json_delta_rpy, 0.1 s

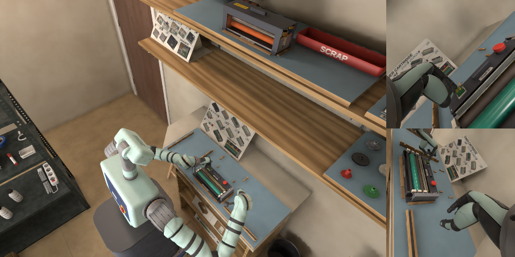R 451 -352 160, 0 0 -100, 79 61 1, 11, tips 13 22 105, 13 57 105, 5 36 62. L 506 -52 86, 31 -15 -94, -93 15 -33, 0, tips 18 -37 68, 14 -40 105, 5 -36 63. Base. Camera -93 -685 1418, 40 53 -74, 78 -63 -3

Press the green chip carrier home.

{}
